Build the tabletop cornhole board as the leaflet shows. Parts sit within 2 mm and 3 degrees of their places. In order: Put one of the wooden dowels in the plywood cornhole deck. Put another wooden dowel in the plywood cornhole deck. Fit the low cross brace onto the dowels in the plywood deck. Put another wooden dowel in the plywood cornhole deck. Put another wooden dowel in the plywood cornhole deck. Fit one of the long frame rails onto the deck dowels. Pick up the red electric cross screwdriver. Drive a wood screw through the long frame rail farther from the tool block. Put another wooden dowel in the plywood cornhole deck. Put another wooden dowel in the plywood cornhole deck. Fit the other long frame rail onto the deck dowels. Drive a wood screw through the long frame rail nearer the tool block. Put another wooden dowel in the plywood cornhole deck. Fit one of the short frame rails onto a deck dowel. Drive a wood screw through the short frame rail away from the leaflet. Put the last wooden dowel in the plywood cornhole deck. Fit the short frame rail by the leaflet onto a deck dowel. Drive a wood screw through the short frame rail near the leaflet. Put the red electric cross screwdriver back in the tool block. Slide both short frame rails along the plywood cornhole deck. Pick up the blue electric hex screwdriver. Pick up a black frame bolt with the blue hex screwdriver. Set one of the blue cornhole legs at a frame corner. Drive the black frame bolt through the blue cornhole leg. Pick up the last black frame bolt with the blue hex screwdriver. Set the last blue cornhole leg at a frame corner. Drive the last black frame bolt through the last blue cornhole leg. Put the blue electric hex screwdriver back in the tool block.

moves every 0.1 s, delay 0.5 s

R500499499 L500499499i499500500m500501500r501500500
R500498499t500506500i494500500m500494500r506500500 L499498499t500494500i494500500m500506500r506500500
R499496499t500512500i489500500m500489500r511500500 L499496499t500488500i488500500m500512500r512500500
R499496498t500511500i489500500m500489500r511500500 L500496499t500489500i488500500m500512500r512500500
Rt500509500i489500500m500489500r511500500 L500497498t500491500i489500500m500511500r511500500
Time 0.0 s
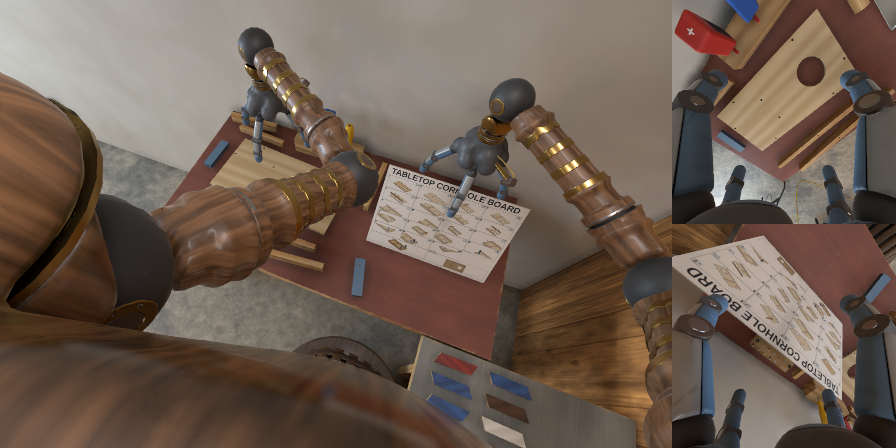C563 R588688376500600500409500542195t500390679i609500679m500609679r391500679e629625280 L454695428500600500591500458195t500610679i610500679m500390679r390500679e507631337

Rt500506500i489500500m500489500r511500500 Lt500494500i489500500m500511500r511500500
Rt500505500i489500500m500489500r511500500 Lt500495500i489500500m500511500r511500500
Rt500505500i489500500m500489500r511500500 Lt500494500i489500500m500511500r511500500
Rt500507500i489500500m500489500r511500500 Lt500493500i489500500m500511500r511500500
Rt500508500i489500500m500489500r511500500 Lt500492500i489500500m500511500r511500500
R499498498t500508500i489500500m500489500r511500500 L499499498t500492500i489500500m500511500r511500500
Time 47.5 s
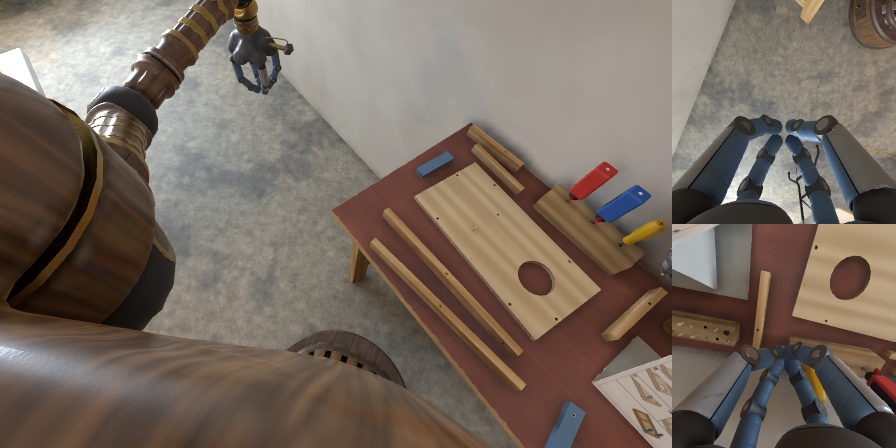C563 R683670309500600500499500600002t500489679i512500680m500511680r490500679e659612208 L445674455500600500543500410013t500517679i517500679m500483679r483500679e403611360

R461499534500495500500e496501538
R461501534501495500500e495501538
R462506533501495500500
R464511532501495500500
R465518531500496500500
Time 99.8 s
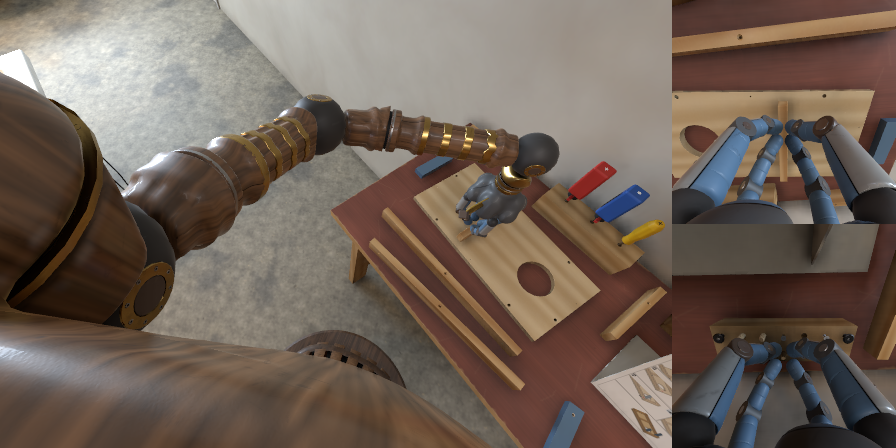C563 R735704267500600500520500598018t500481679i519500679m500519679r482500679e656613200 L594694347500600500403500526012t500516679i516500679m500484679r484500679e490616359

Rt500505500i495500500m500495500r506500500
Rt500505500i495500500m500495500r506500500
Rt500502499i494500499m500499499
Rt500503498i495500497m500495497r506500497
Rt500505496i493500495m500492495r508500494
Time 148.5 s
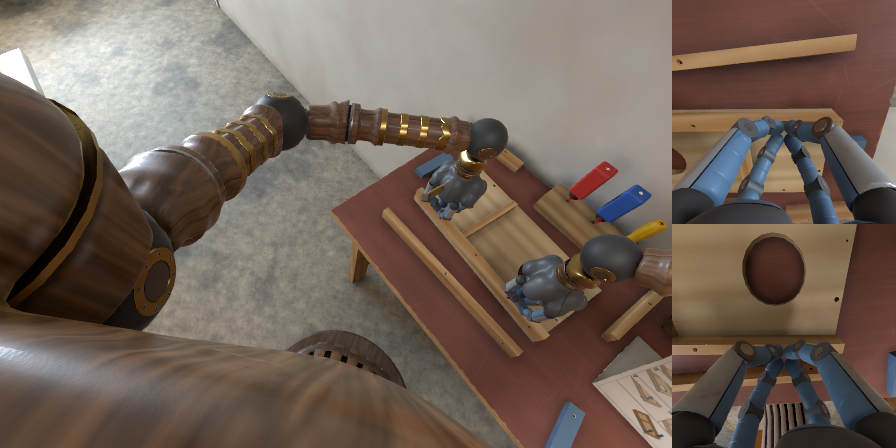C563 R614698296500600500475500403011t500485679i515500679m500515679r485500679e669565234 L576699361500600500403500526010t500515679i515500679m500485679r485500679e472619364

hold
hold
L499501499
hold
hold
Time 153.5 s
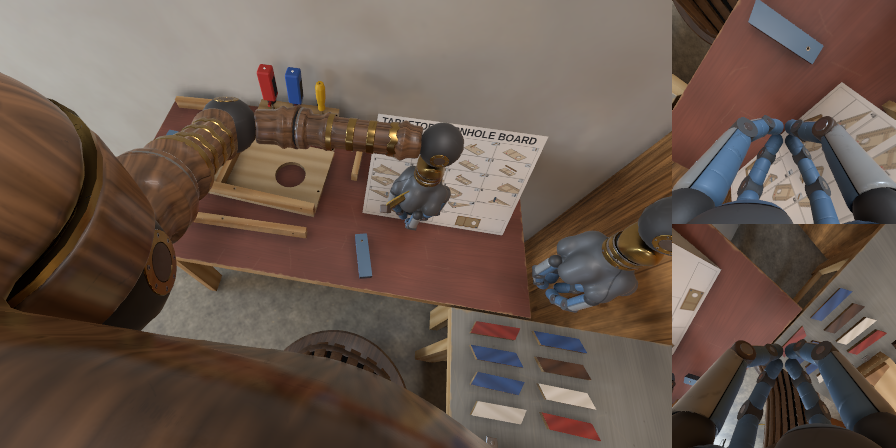C563 R615668296500600500475500403011t500485679i516500679m500516679r484500679e667539229 L550691351500600500402500521011t500515679i515500679m500485679r484500679e446622365

L468485523500494500500t500516500i517500500m500484500r484500500
L462482528500493500500t500517500i519500500m500481500r482500500
L460481529500493500500t500517500i519500500m500481500r481500500e462488500
L460482529500493500500t500512500e464487499
L461482529500492500500t500507500e466488497
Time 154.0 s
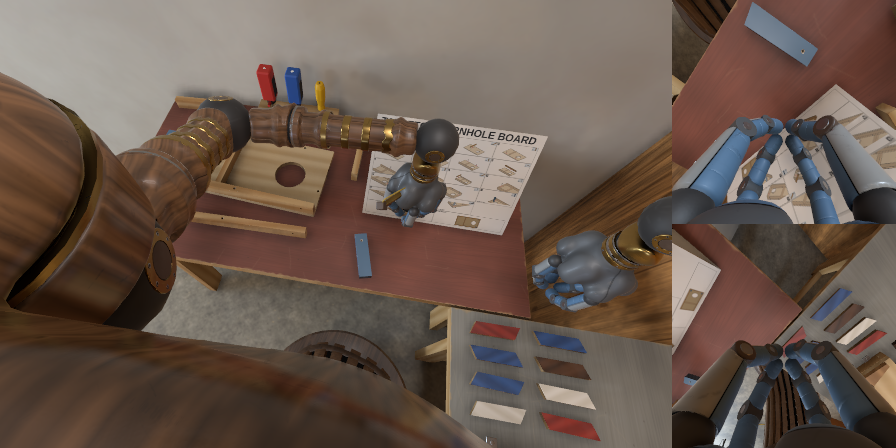C563 R614668296500600500475500403011t500485679i516500679m500516679r484500679e667539229 L544689355500600500402500518021t500521679i520500679m500480679r480500678e441621365

L461482529500492501500
L460482529500493501500
L460482529500493500500
L461482529500493500500
L461482528500493501500e474486495
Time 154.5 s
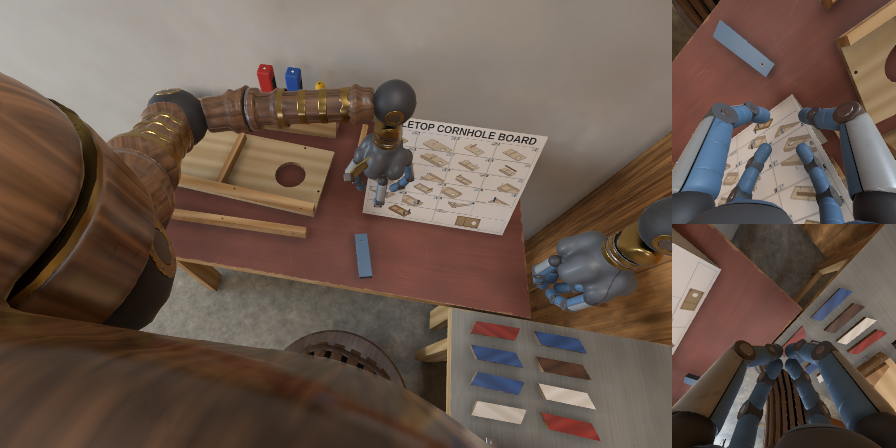C563 R615668296500600500475500403011t500485679i516500679m500516679r484500679e668539229 L524679371501600500400501503066t500543679i543500679m500457679r457500678e419616364

L460481529500492501500e475483496
L460482529500492500500
L461482529500493500500
L461482528500493501500
L461482529500492501500
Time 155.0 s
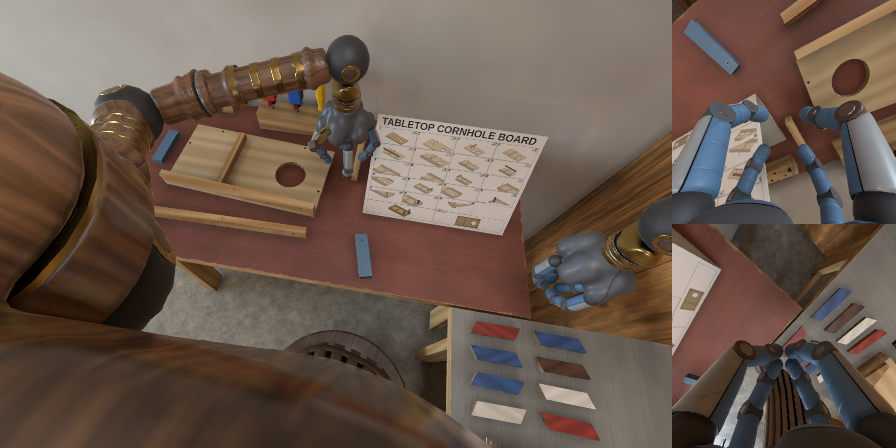C563 R615668296500600500475500403011t500485679i516500679m500516679r484500679e668539229 L500668389500600500401500488068t500544679i544500679m500456679r456500678e402610360

L462482529500492500500e485485496
L463484532501492500500e488484498
L465486535501492501500e493486501
L469489538500492501500e499489504
L472492541501493500500e504488508
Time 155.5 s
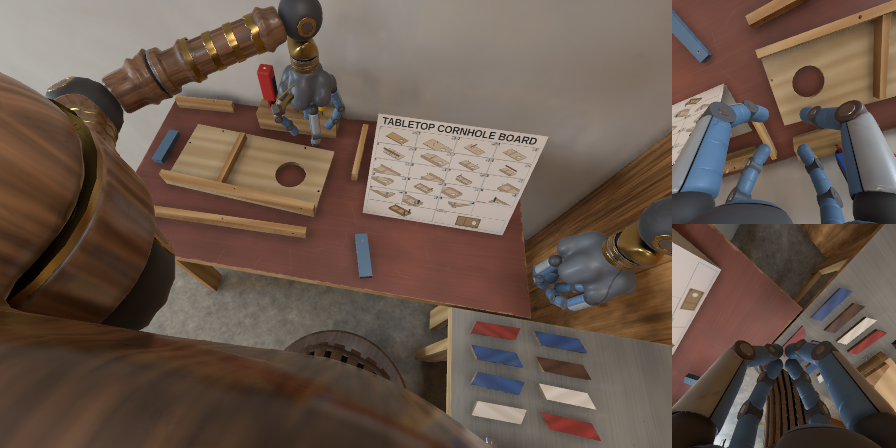C563 R615668296500600500475500403011t500485679i516500679m500516679r484500679e668539229 L481659405500600499403500475068t500544679i544500679m500456679r456500678e389603356

L476495544501493500500e508487511
L479498545501493500500
L480498546501493501500
L481499546501493501500
L482499546502493501500
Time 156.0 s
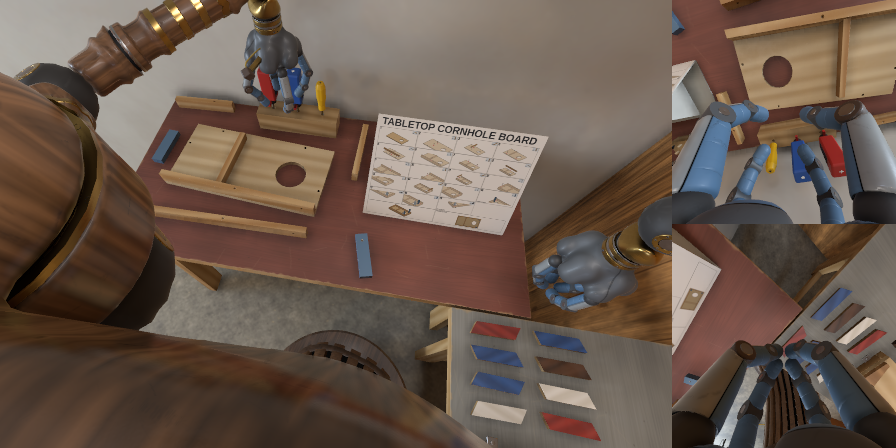C563 R615668296500600500475500403011t500485679i516500679m500516679r484500679e668539229 L462652426501600499408500461068t500544679i544500679m500456679r456500678e386595356

L483500543502493501500e525487517
L488506530502495500500e520492513
L493512516
L497509506502499501500
hold
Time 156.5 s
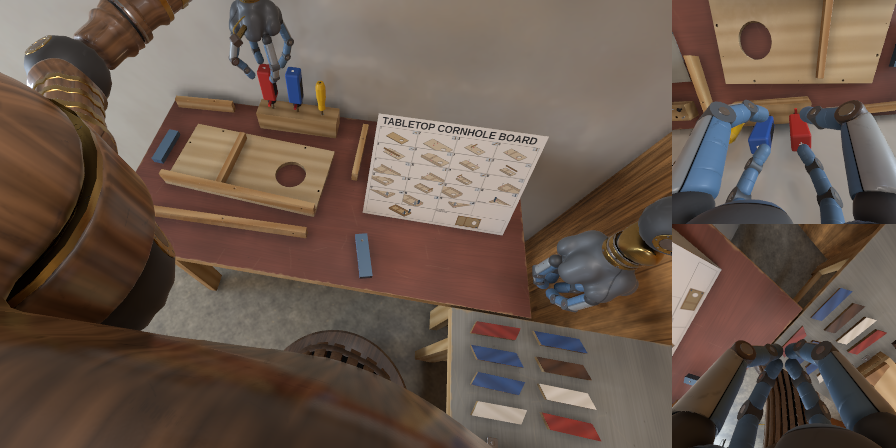C563 R615668296500600500475500403011t500485679i516500679m500516679r484500679e668539228 L451652452501600499414500448068t500544679i544500679m500456679r456500678e395589364

hold
hold
L501500499500500500500
L500500499
hold
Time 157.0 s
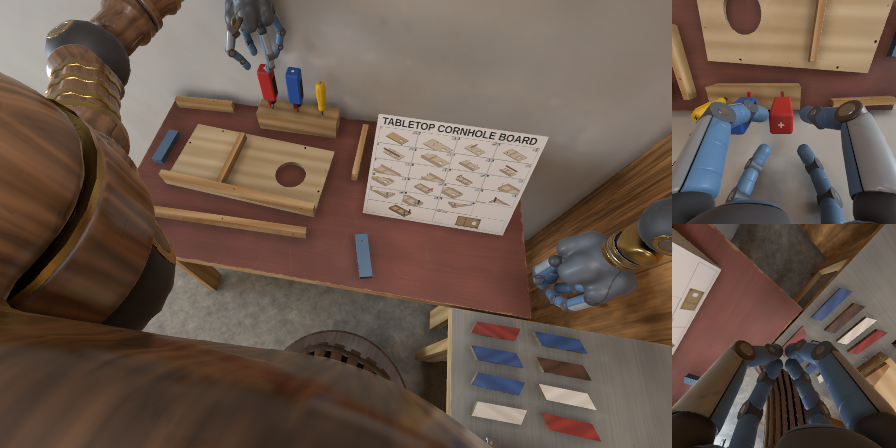C563 R615668296500600500475500403011t500485679i516500679m500516679r484500679e668539228 L447655462500600500417500444068t500544679i544500679m500456679r456500678e401588368

hold
hold
hold
L501498498
L503498498
L503498498
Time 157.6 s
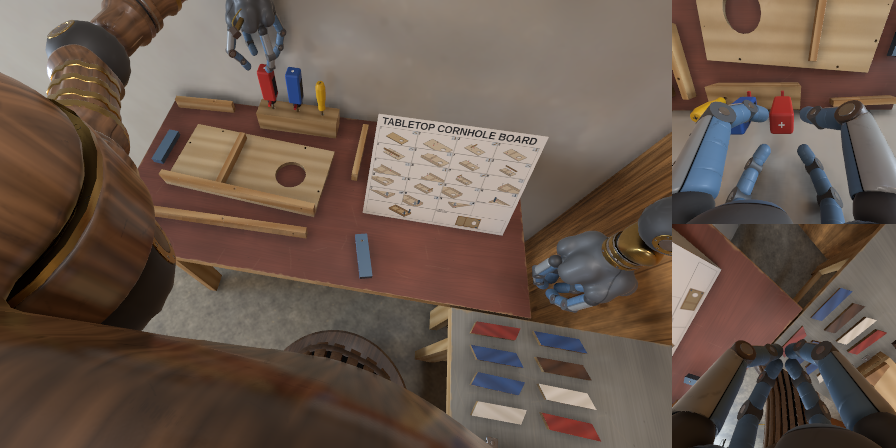C563 R615668296500600500475500403011t500485679i516500679m500516679r484500679e668539228 L447656462500600500417500444068t500544679i544500679m500456679r456500678e401588368

hold
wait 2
L501509498
L502519498
L502524498
L500523499
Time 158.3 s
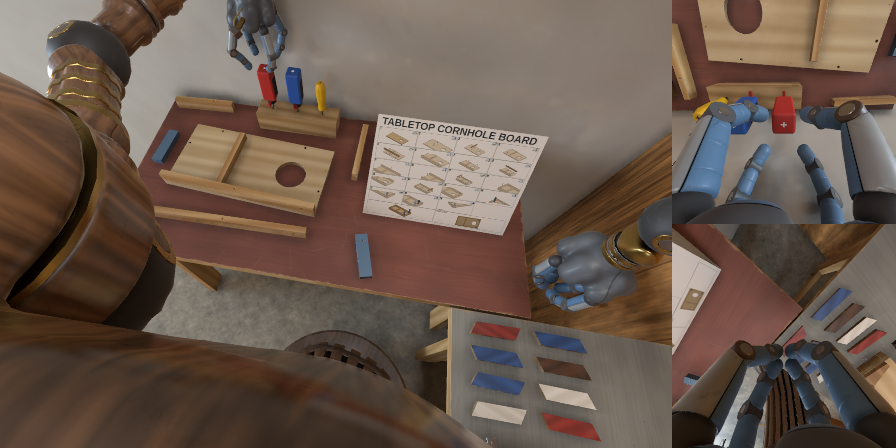C563 R615668296500600500475500403011t500485679i516500679m500516679r484500679e668539228 L448655462500600500417500444068t500544679i544500679m500456679r456500678e401588368

L499523499
L500524498e508509501
L500524498
L500523499
L500520499
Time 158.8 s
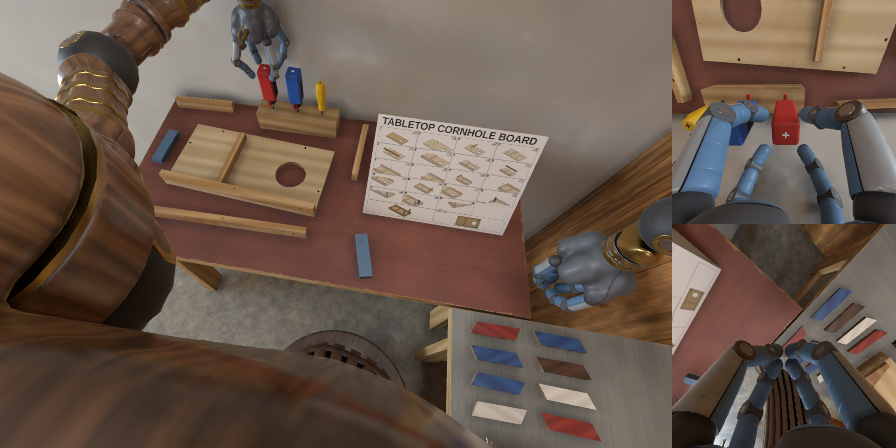C563 R615668296500600500475500403011t500485679i516500679m500516679r484500679e668539228 L449665461500600500417500444068t500544679i544500679m500456679r456500678e403593367

L500516499
L500509498
hold
hold
hold
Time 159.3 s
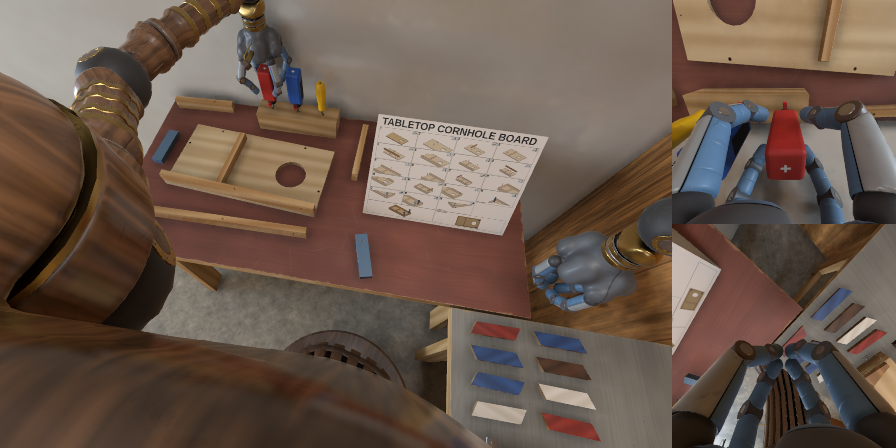C563 R615668296500600500475500403011t500485679i516500679m500516679r484500679e668539228 L449679462500600500417500444068t500544679i544500679m500456679r456500678e405599366

hold
Lt500495500i495500500m500504500r504500500
hold
Lt500495500m500504500
Lt500495500i495500500m500504500r504500500
Lt500495500i495500500m500504500r504500500
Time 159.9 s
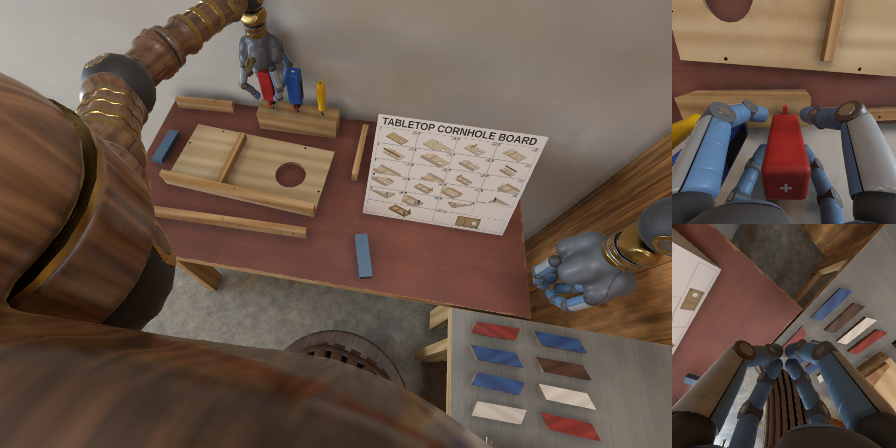C563 R615668296500600500475500403011t500485679i516500679m500516679r484500679e668539228 L449682461500600500417500444068t500544679i544500679m500456679r456500678e406600366

Lt500495500i495500500m500504500
Lt500499500i495500500m500504500r500500501
Li495500500m499500500r499500500
Lt500494497i492500497m500508497r508500497
Lt500482492i479500489m500522489r524500489
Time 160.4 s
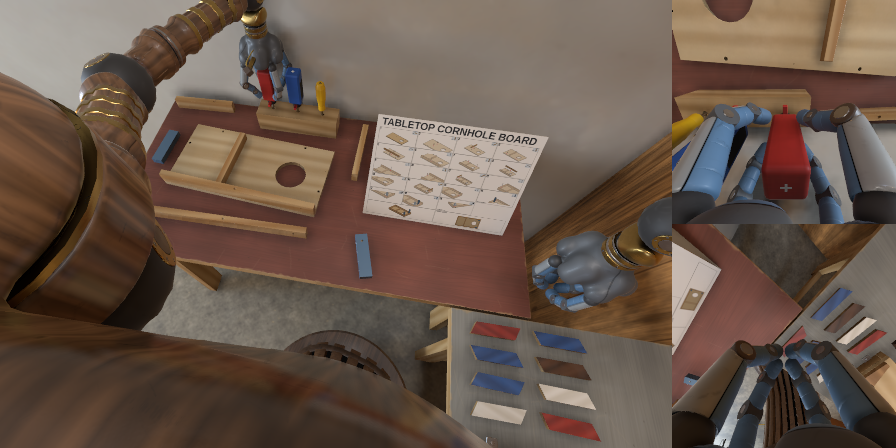C563 R615668296500600500475500403011t500485679i516500679m500516679r484500679e668539228 L449682461500600500417500444055t500536679i537500679m500462679r462500678e406600366

Lt500473486i466500479m501536480r537500480
Lt500472485i463500477m500538478r539500478
Lr538501478
hold
hold
hold
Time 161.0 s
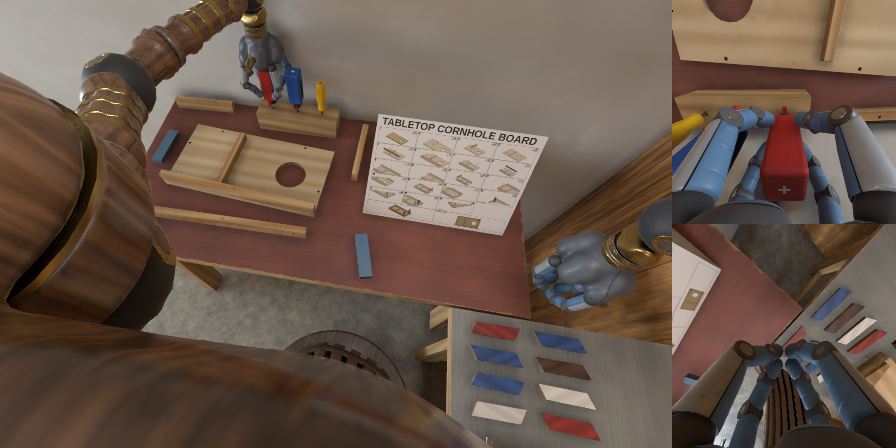C563 R615668296500600500475500403011t500485679i516500679m500516679r484500679e668539228 L449682461500600500417500444048t500533678i532500678m500465678r464499678e406600366

hold
hold
L500497499
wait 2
L500486498
L500475498
L500470499e499485505
L500469498e499484506
L500468499e500486505
L501468498e500485505
L503462495e498483504
L507457489e496483503
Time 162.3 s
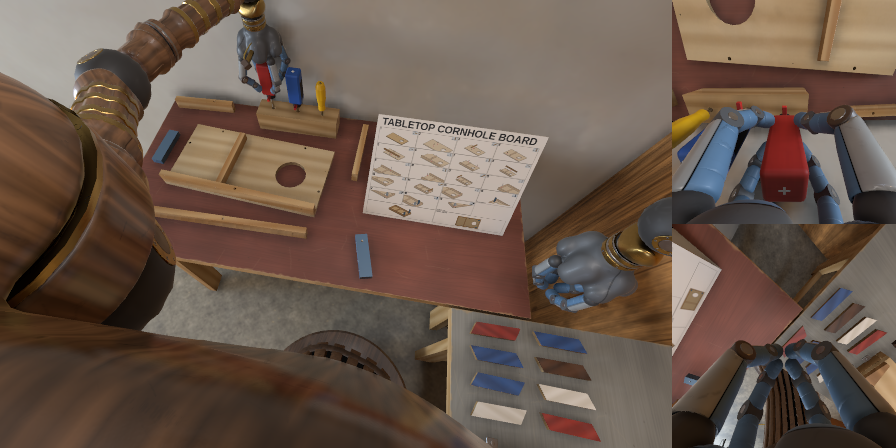C563 R615668296500600500475500403011t500485679i516500679m500516679r484500679e668539228 L449674461500600500417500444048t500533678i532500678m500465678r464499678e404597366

L517461478e494489500
L525469467e493495498
L530473464e495497498
L534476466e502497502
L539481471e511497507
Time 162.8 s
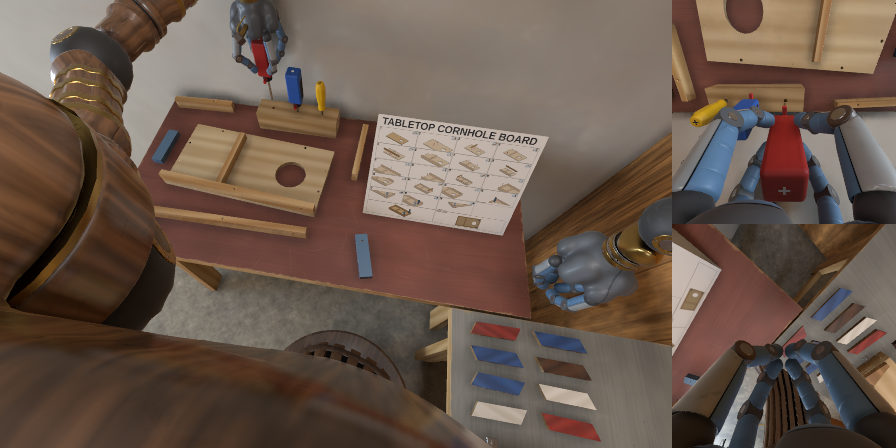C563 R615668296500600499475500403011t500485679i516500679m500516679r484500679e668539228 L450654459500600500417500444048t500533678i532500678m500465678r464499678e400588367

L545487477e519497511
L549492482
L551496486499500500500
L551498488
L551498488e535499514
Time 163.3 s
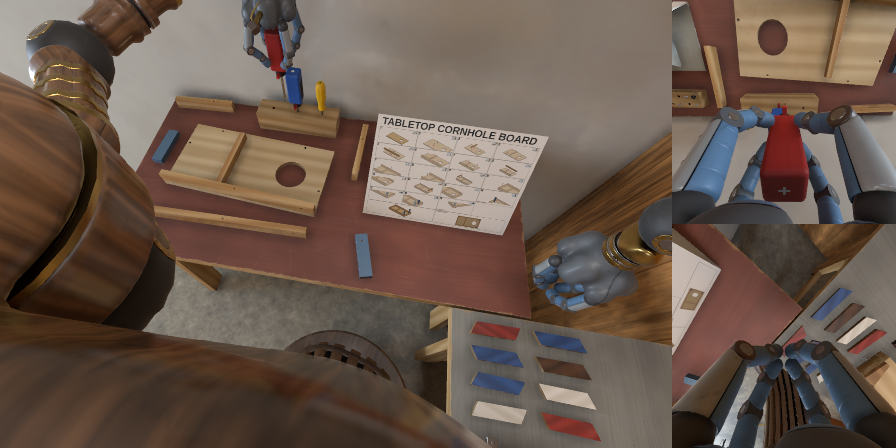C563 R615668296500600500475500403011t500485679i516500679m500516679r484500679e668539228 L468640442500600501417500444048t500533678i532500678m500465678r464499678e397586366

L551498489e537496514
L550499490e539497513
L550503492e541500511
L550507496e545501510
L548514502e545503507
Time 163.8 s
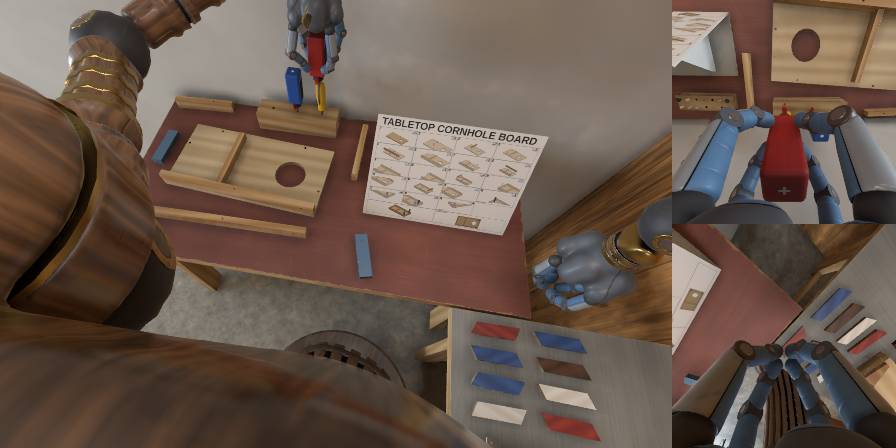C563 R615668296500600499475500403011t500485679i516500679m500516679r484500679e668539228 L495639434500600500417499444048t500533678i532500678m500465678r464499678e412586373

L544521507e546505505
L539527512e547506503
L535530516e548506501
L531531518e547506498
L527531517501500499500t499474486r538502478e546506496
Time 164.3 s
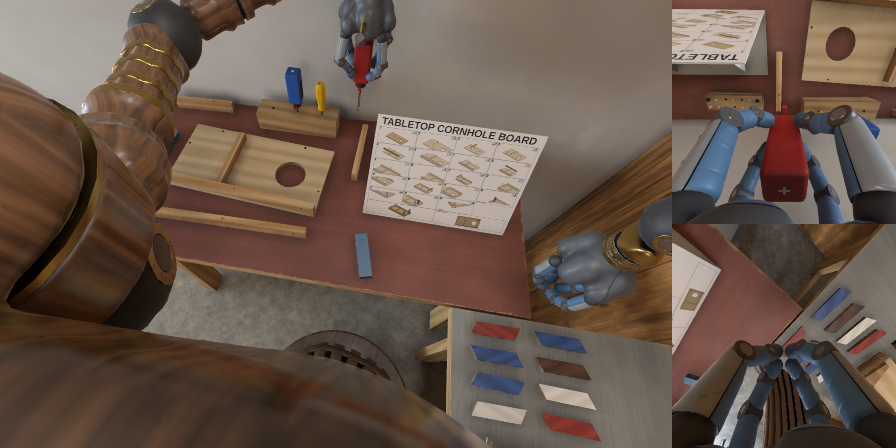C563 R615668296500600500475500403011t500485679i516500679m500516679r484500679e668539228 L523643432499600499417499444048t500533678i532500678m500465678r464499678e435586379

L517528511e533508495
L506522505e519507497
L499511502e508505498
hold
L498498499
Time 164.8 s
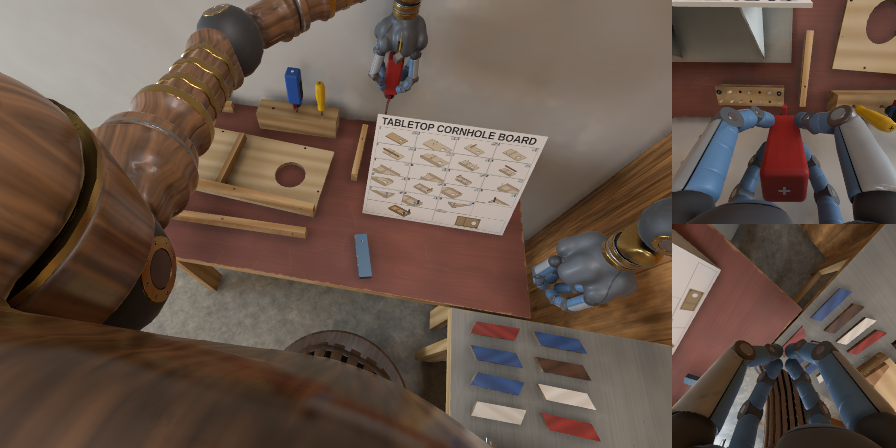C563 R615668296500600500475500403011t500485679i516500679m500516679r484500679e668539228 L543660440499600498417499444048t500533678i532500678m500465678r464499678e460589378

hold
hold
hold
hold
L497499499
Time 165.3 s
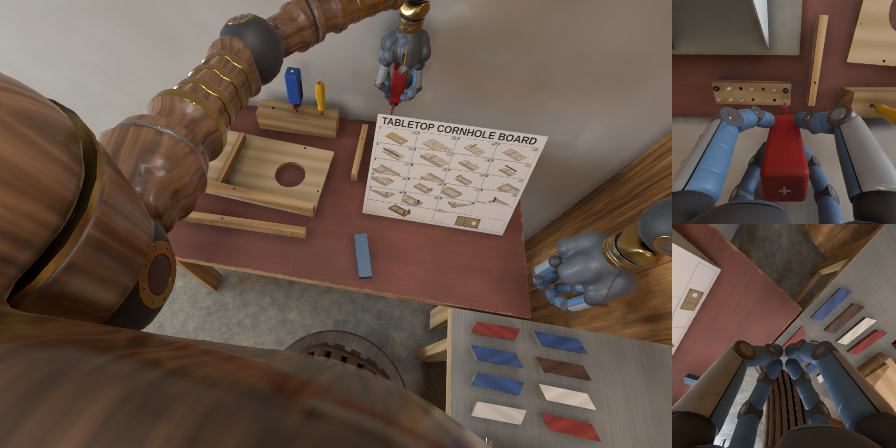C563 R615668296500600500475500403011t500485679i516500679m500516679r484500679e668539228 L546667442500600499417500444048t500533678i532500678m500465678r464500678e463591377

hold
hold
R499499499 L498498499
hold
hold
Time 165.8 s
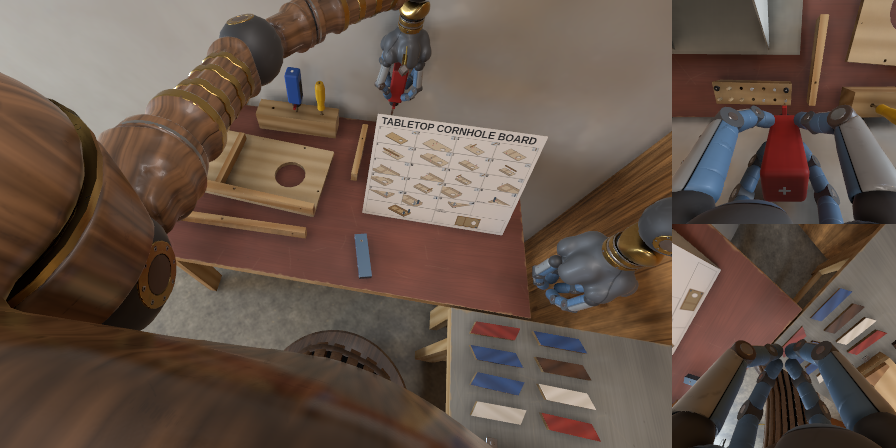C563 R614668296500600500475500403011t500485679i516500679m500516679r484500679e667539228 L546667442500600499417500444048t500533678i532500678m500465678r464500678e463591377

L497499498501502499500
L496501497501503499500
L495503497
L497505498
L499506499
L499505499
hold
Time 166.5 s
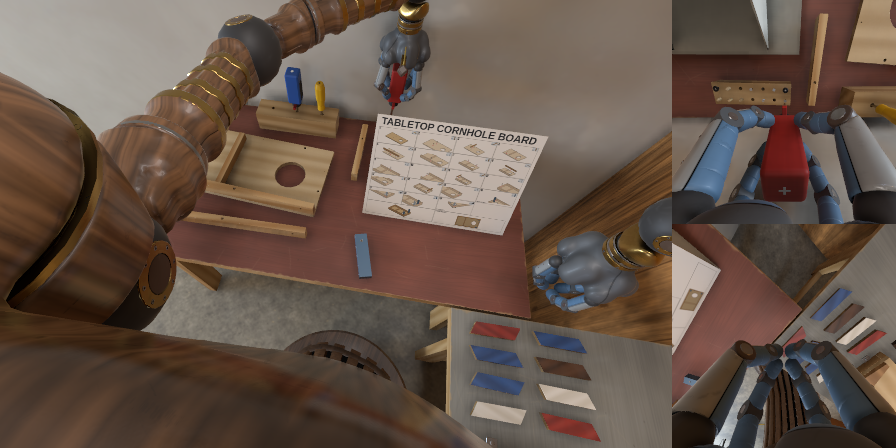C563 R615668296500600500475500403011t500485679i516500679m500516679r484500679e667539228 L545667442501600500416501445048t500533678i532500678m500465678r464500678e461592377

hold
hold
L499490500
L499479499
L499471499
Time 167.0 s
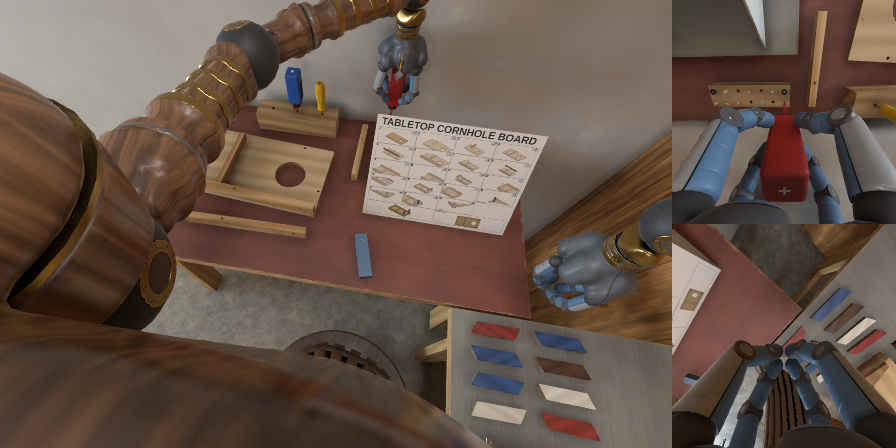C563 R615668296500600500475500403011t500485679i516500679m500516679r484500679e668539228 L545670442501600500416501446048t500533678i532500678m500465678r464500678e461594377

L497469498e500483504
L491466495
L483466492
L469479485
L457492479
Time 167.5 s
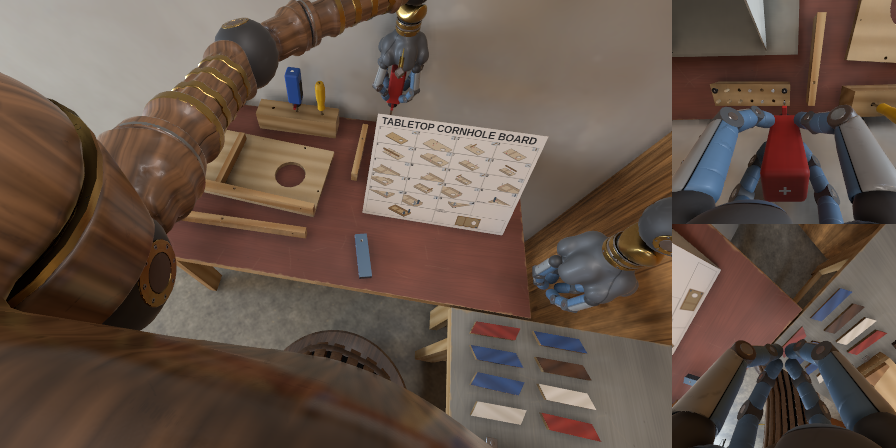C563 R615668296500600500475500403011t500485679i516500679m500516679r484500679e667539228 L545665441501600500416501446048t500533678i532500678m500465678r464500678e460591377

L451499477e450511494
L451500476e452510492
L452500476e454510489
L453500476e456510487
L453500476e457509485
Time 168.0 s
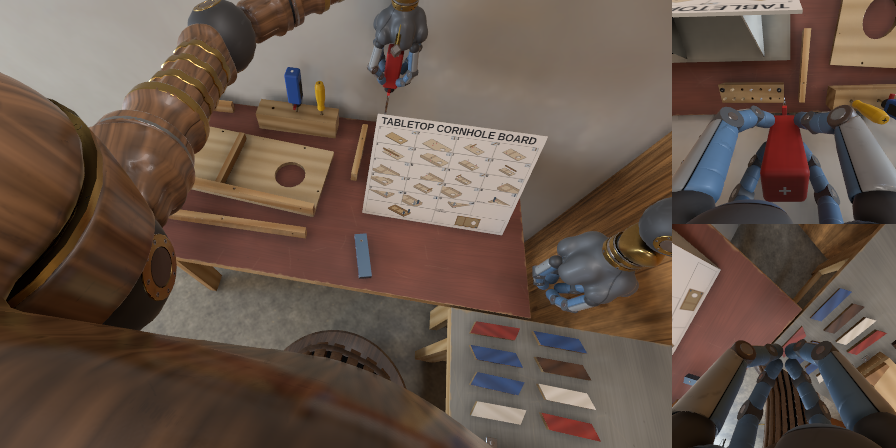C563 R614668296500600500475500403011t500485679i516500679m500516679r484500679e667539228 L535651437501600501416501446048t500533678i532500678m500465678r464500678e443589378

L453500476t499474486i465501478m500537479r539502477e458508483
L453499476
L453500476
L453500477e459497479
L452499477e455485478
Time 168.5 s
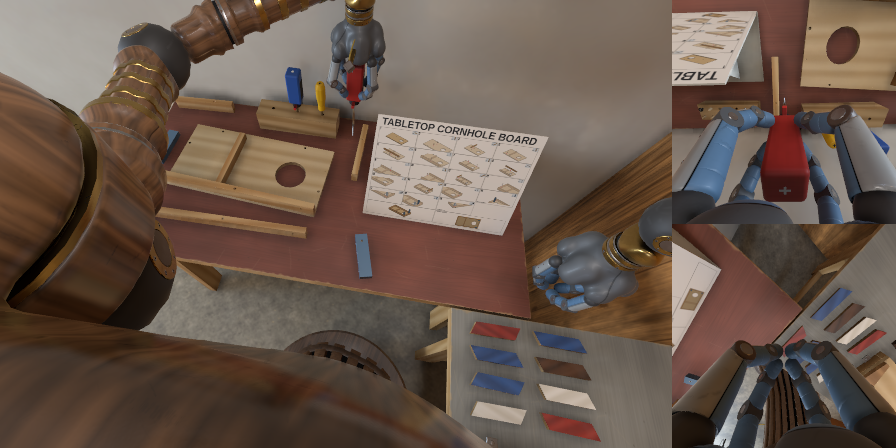C563 R615668296500600500475500403011t500485679i516500679m500516679r484500679e668539228 L509651424501600501416502446048t500533678i532500678m500465678r464500678e414595371

L452499476e458490475
L453500475e462500471
L453499476e464502468
L453499476e466502466
L453499477e468501465
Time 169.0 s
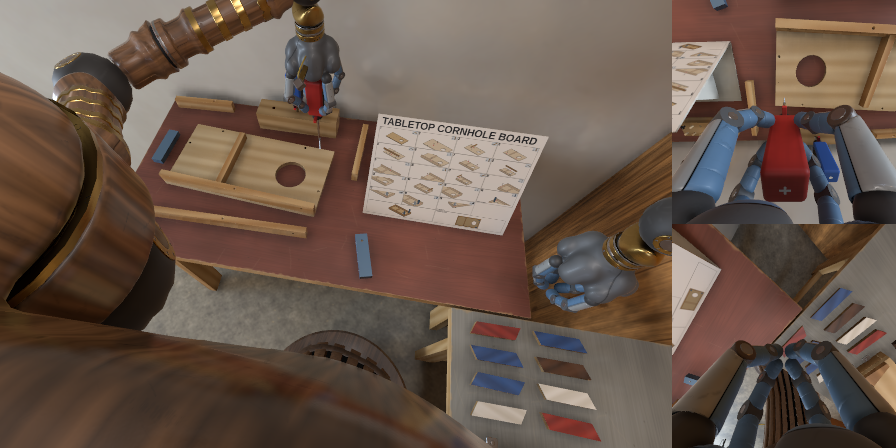C563 R615668296500600500475500403011t500485679i516500679m500516679r484500679e668539228 L483652412501600501416502446048t500533678i532500678m500465678r464500678e389595359

L454499477t499474486i465501479e469501463
L454499476t499474486e471500461
L454499476t499474486e473499460
L455499476t499474486e475498459
L458500477t499474486e478497460
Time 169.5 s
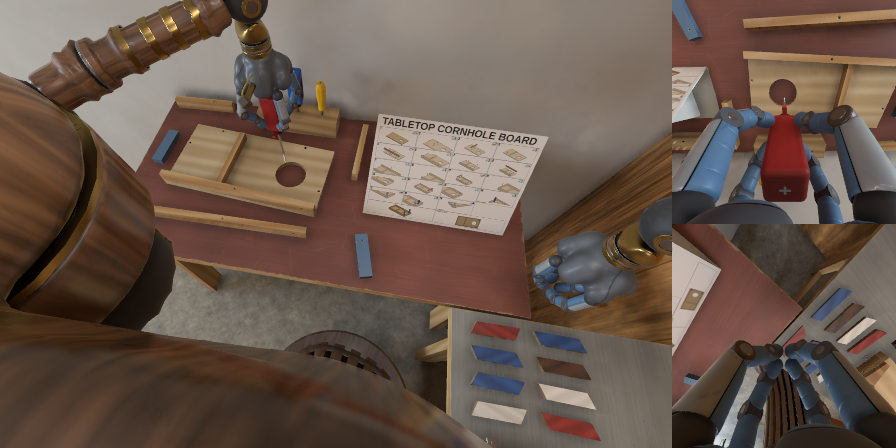C563 R615668296500600500475500403011t500485679i516500679m500516679r484500679e668539228 L457652399501600501416502446048t500533678i532500678m500465678r464500678e368596339

L470506484t499474486
L484512491t499474486
L494509497t499474486
Lt499474486
Lt499474486
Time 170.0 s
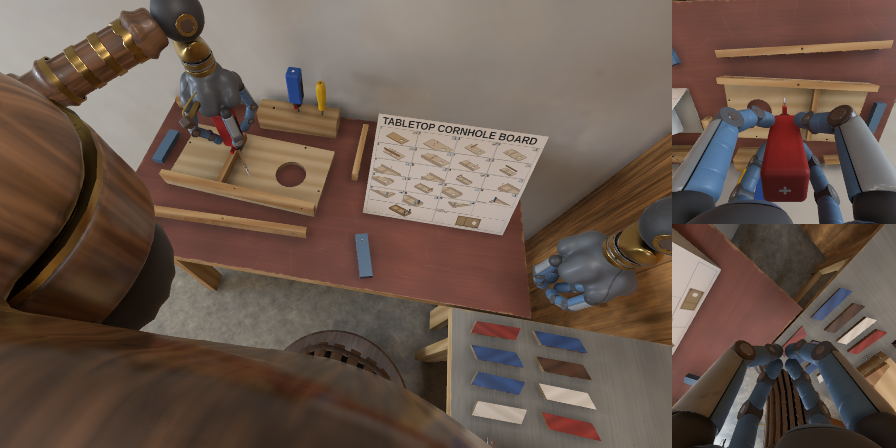C563 R615668296500600500475500403011t500485679i516500679m500516679r484500679e669539229 L431652387501600501416502446048t500533678i532500678m500465678r464500678e352595315

L501497498t499474486
Lt499474486m500536480
Lt499474486
Lt499474486r540502476
Lt499474486
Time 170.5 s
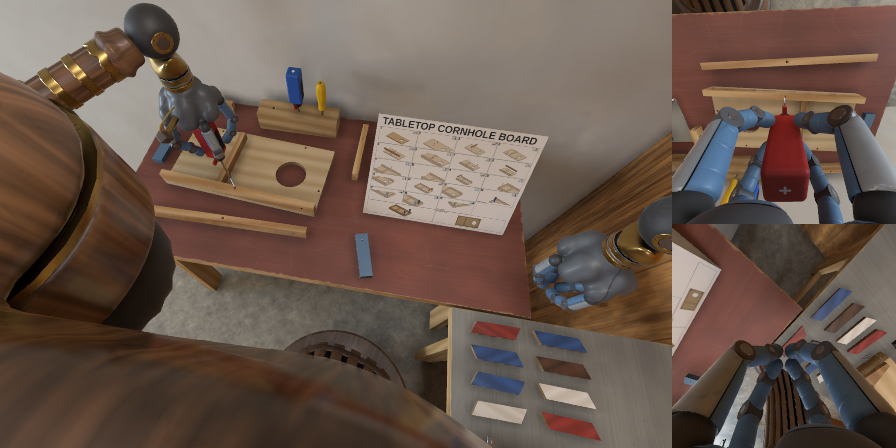C563 R615668296500600499475500403011t500485679i516500679m500516679r484500679e669539229 L424657384501600500416501446048t500533678i532500678m500465678r464500678e350597310

Lt499474486
Lt499474486
L501498498t499474486
L502498498t499474486
Lt499474486
Lt499474486
L500498499t499474486
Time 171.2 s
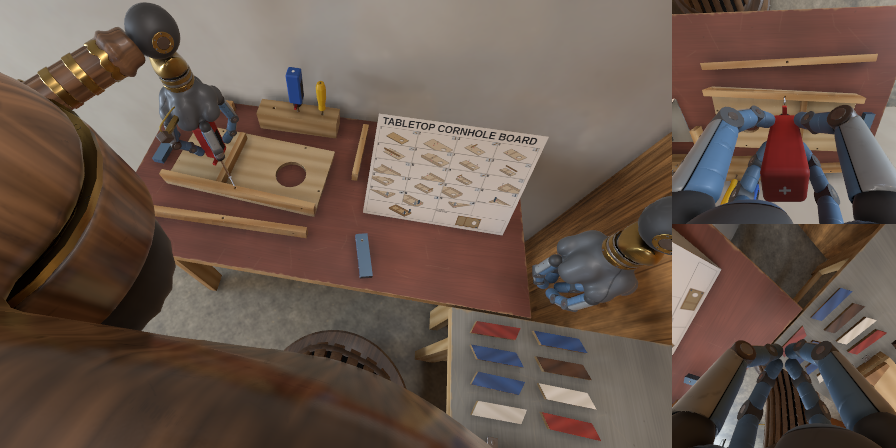C563 R615668296500600500475500403011t500485679i516500679m500516679r484500679e669539229 L425657384501600500416501446048t500533678i532500678m500465678r464500678e351597310

Lt499474486
L500499499t498474486
L499501499500499500500t498474486
L499501498500498500500t498474486
L500499498t498474486
L500500499t498474486
L500502499t498474486
